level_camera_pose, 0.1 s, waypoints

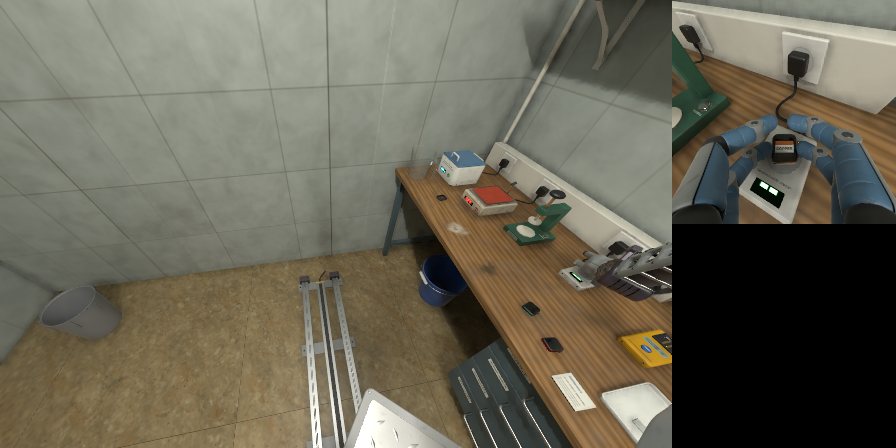R 855 614 420, 64 56 53, 64 0 -77, 10, tips 18 -14 143, 18 12 143, -18 22 146, -18 -22 146. Base. Camera 965, 0 71 71, 100 0 0
R714654355564556553564500423010t500500500i500500500m500500500r500500500 B500500500

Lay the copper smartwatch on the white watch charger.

R714656355564556553564500423009i500499499m500488496r500513496
